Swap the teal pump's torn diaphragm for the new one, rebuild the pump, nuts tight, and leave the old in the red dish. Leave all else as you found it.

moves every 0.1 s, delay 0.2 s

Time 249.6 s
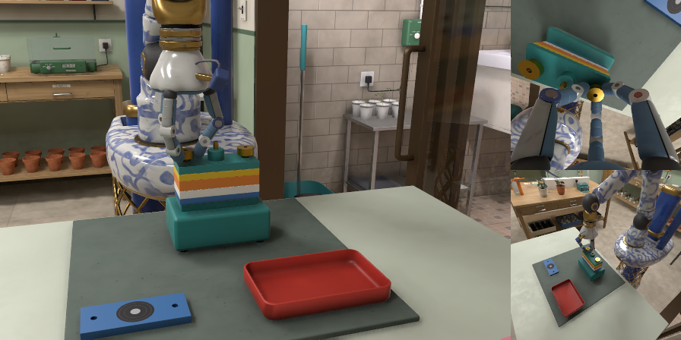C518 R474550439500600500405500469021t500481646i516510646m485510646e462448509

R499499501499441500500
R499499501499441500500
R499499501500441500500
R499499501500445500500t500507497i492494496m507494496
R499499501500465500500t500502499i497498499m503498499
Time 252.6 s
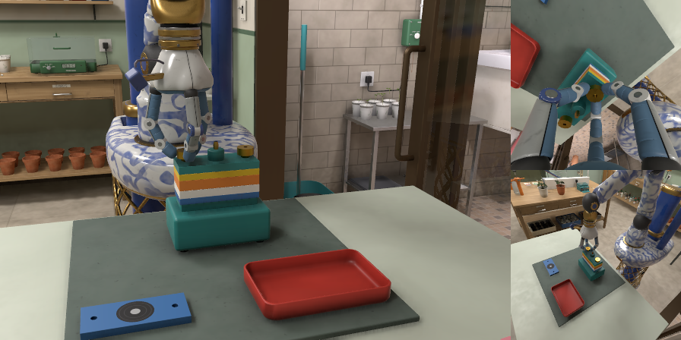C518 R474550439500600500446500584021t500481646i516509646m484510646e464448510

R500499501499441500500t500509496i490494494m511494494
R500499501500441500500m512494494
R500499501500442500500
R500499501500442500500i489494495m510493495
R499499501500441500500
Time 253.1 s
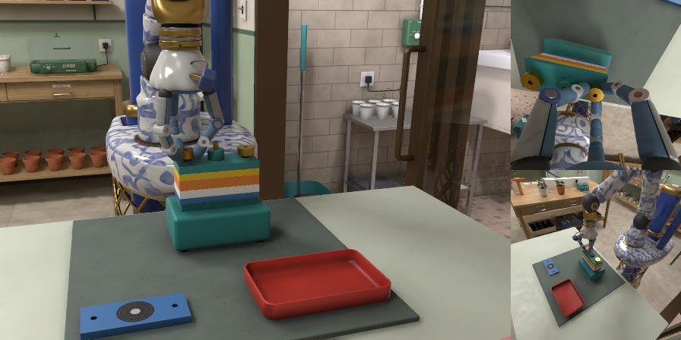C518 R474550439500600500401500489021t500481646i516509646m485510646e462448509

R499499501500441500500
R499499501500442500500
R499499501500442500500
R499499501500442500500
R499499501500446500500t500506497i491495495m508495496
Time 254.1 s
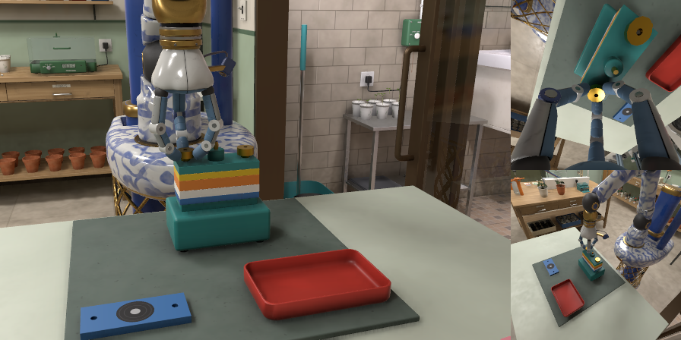C518 R474550439500600500524500403024t500481646i518510647m484511646e459448509

R500500500500559500500
R500500500500559500500i501501500
R500500500500559500500
R500500500500559500500t500499500m498501500
R500500500500559500500m498500501
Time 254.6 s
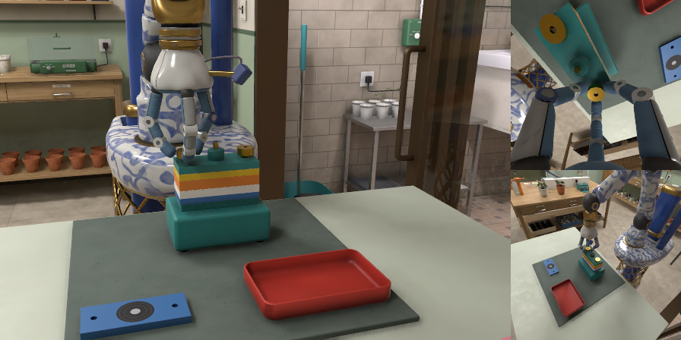C518 R474550439500600500425500433028t500478646i520511646m482512646e461448509

R500499500500559500500t500499501i501501501m498500501
R500499500500559500500m498500501
R500500500500559500500
R500500500500559500500t500502500i498499500m502499500e500500500
R500500500500558500500t500506500i495497500m504497500
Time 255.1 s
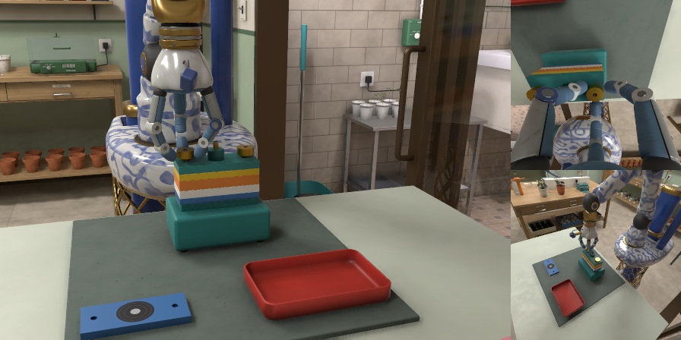C518 R474550439500600500408500538031t500476647i521512647m480512647e463448510

R500500500500554499500
R500500500500536500500t500501500i495497500m504497500
R500500501500511500500t500502499i498499499m502499499
R500500500500479500500t500506497i493497497m506496497
R500500500500453500500t500509496i491496495m508495495
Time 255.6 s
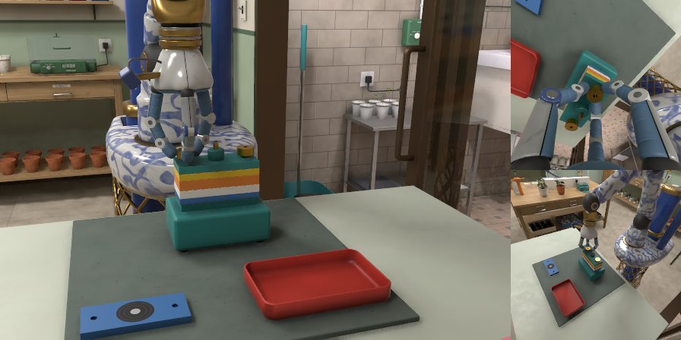C518 R474550439500600500470500595024t500480647i517509647m483510647e464448510

R500500500500443500500m509495495
R500499501500441500500t500509496i491495495m510495495
R500499501500441500500t500510496i490494495m511495495
R500499501500441500500m511494495
R499499501499441500500
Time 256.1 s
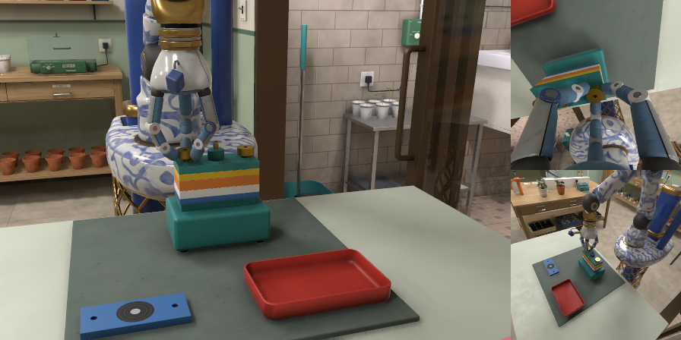C518 R474550439500600500406500535021t500481646i515509646m484509646e462448509

R499499501499441500500i489494494
R499499502500441500500
R499499501500441500500
R499499501500441500500
R498499501500441500500
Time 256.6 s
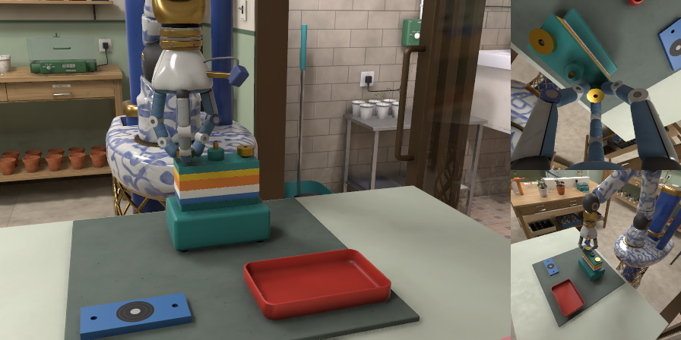C518 R474550439500600500428500431021t500481646i516509646m484509646e460448509

R498499501500441500500
R498499501500445500500t500507497i491495496m508494496
R498499501500464500500t500502499i497498499m503498499
R498499500500489500500t500499500i501500500m499500500
R499499500500521500500t500498500i501500500
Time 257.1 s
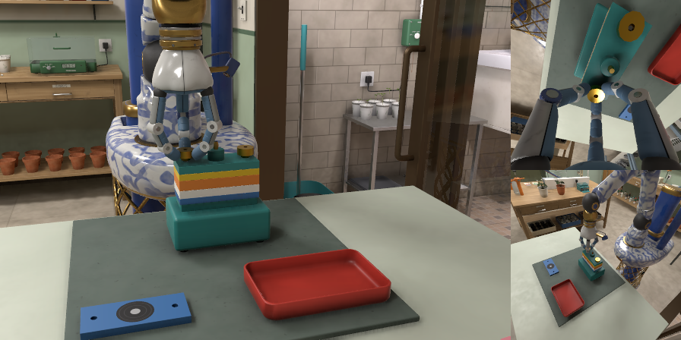C518 R474550439500600500524500403021t500482646i516509646m484510646e458448508

R499499500500547500500t500498500i501501500m498500500
R499500500500558500500t500497500i500501499m497501500
R500500500500559500500i501502499
R500500500501559500500t500498500
R500499500501559500500
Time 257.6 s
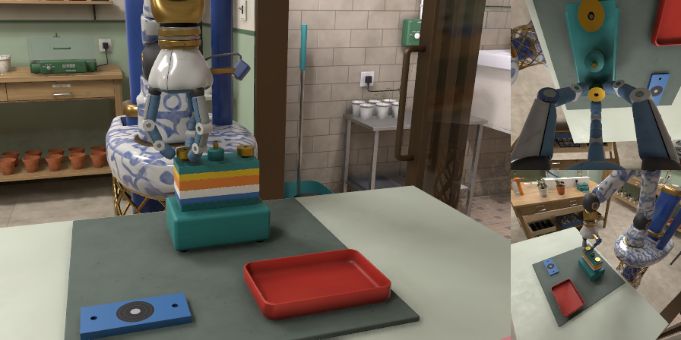C518 R474550439500600500472500404026t500479646i519510647m482511646e459448509

R500499500500559500500t500499500
R500500501500559500500m499500500
R500500500500559500500t500499500i501500500
R500500500500559500500
R500500500501559500500
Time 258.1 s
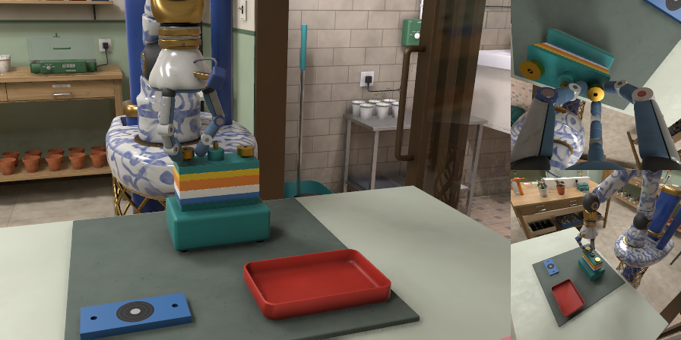C518 R474550439500600500400500494030t500477646i520511646m480512646e461448509

R500500500501559500500t500503500i498499500m502499500
R500500500500559500500t500505500i496498500m504498500
R500500500500555500500
R500499500500534500500t500502500i496498500m504498500
Rt500499499i496498500m504498500
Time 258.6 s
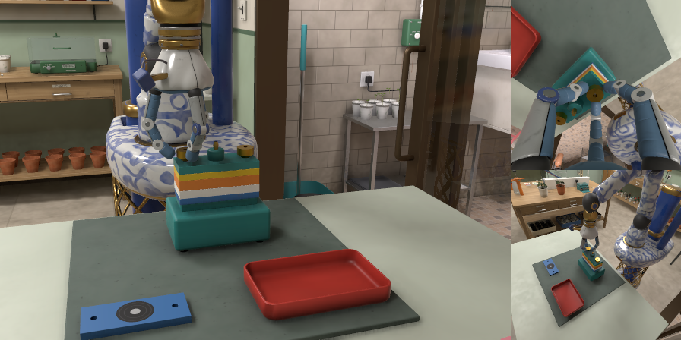C518 R474550439500600500442500582028t500478647i519511646m481511646e463448510

Rt500503499i498499499m502498499
Rt500507497i494497497m507495496
R500500500500496500500t500511496i489495494m511493493
R500500500500476500500t500510496i488494494m512493493
R499500500500453500500
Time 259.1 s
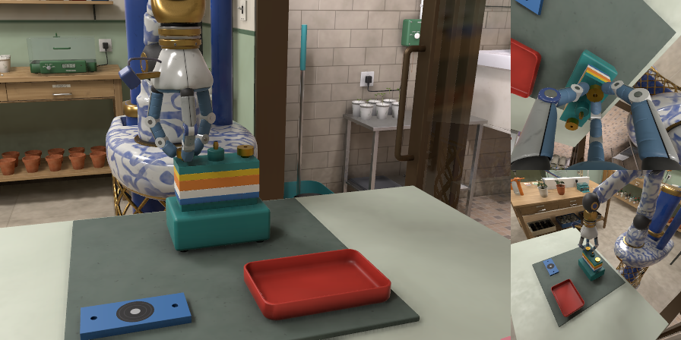C518 R474550439500600500468500595022t500480646i516509646m484510646e464448510

R500499500500443500500i490494495
R500499501500442500500i490495495m512494494
R500499501499442500500
R500499501499442500500
R499499501500442500500
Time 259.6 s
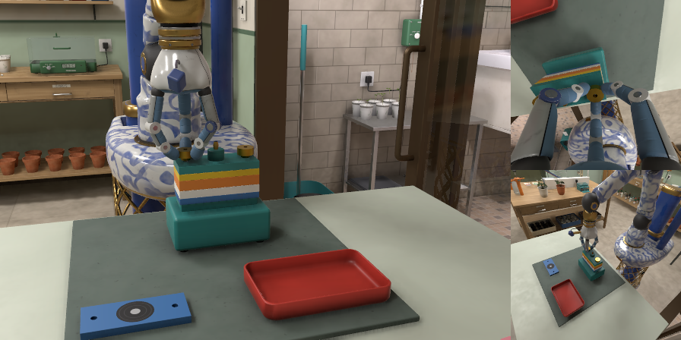C518 R474550439500600500406500533021t500481646i516508646m484509646e462448509

R499499501500441500500
R499499501500441500500
R499499501499442500500
R499499501499442500500
R499499501500441500500
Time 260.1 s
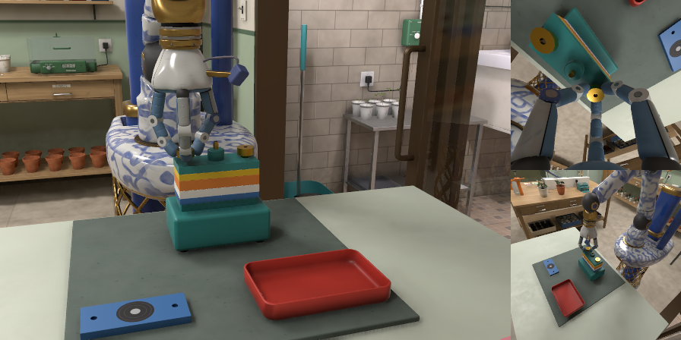C518 R474550439500600500429500430021t500481646i516509646m485510646e460448509

R499499501500441500500
R499499501500446500500t500507497i491496496m508495496
R499499500500465500500t500502499i497498499m503498499
R499499500500489500500t500499500i501500500m499500500
R498499500500521500500t500498500
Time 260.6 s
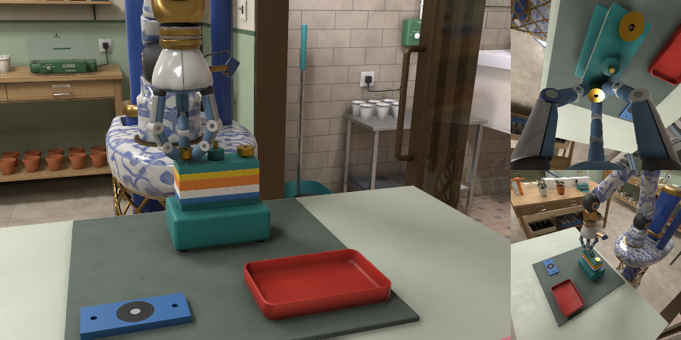C518 R474550439500600500524500403021t500482646i516509646m485511646e458448509

R499500500500547500500t500498500i502501500m499501500
R500500500500557500500t500497500m498501500
R500500500500559500500i501501499m498501500
R500500500501559500500
R500500500501559500500
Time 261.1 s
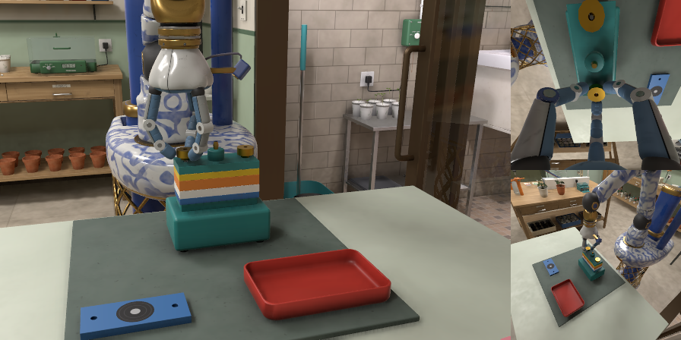C518 R474550439500600500462500408027t500478646i519510646m483512646e459448509

R500499500500559500500m499500500
R500499501500559500500t500499500i500501501m498500500
R500500500500559500500
R500500500500559500500
R500500500501559500500i500501500m499500500
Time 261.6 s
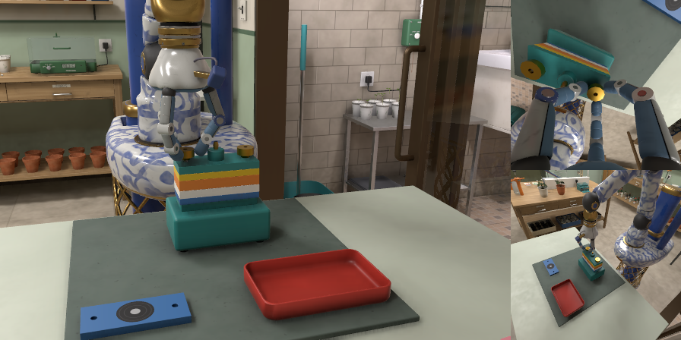C518 R474550439500600500400500494030t500477646i520511646m481512646e461448510

R500500500501559500500t500502500i498499500m502498500
R500500500500558500500t500504500i496497500m504497500
R500500500500555500500
R500499500500536500500t500504500i496497500m504498500
R500500500500510500500t500501499i498499499m501499499
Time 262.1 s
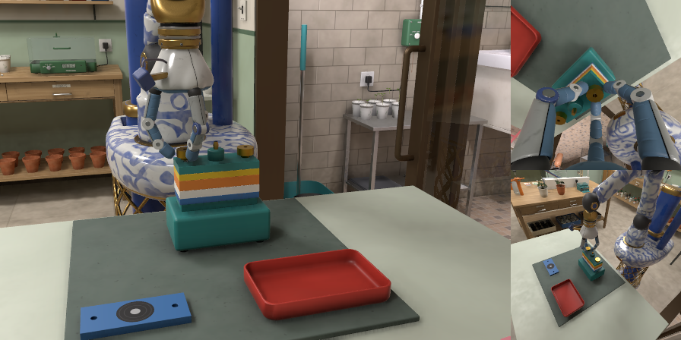C518 R474550439500600500451500587026t500479646i518510647m482511646e464448510

R500500500500479500500t500504498i494497497m506496497
R500500500500454501500t500507496i489495494m510493494
R500500500500443501500t500509496i489494494m512493494
R500499501500441500500m512494494
R500499501500441499500
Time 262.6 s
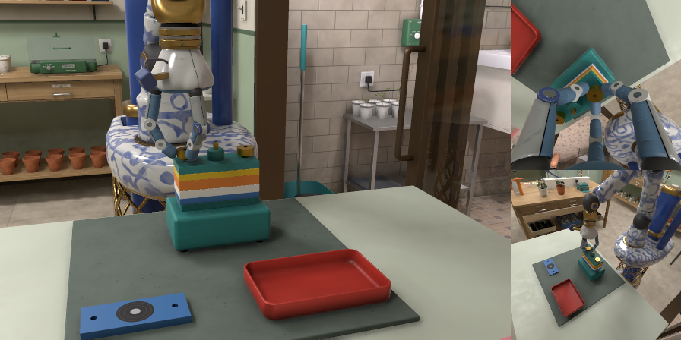C518 R474550439500600500431500573021t500480646i515509646m483509646e464448510

R500499501500441500500
R499499501499441500500
R499499501500441500500
R499499501500441500500
R499499501500441500500
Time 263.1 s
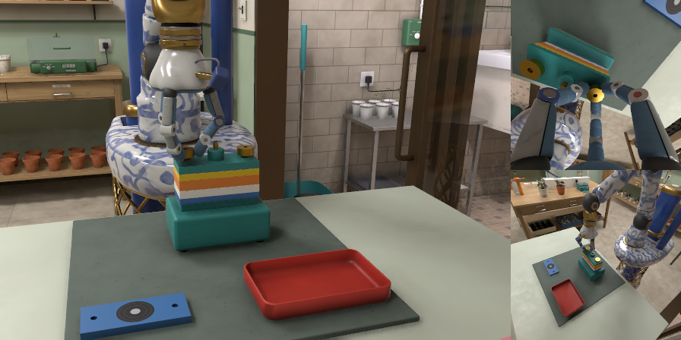C518 R474550439500600500405500469021t500480646i516508646m485509646e461448509

R499499501500441500500
R499499501500441500500
R499499501500441500500
R499499501500445500500t500506498i491495496m507495497
R499499501500464500500t500502499i497498499m502498499
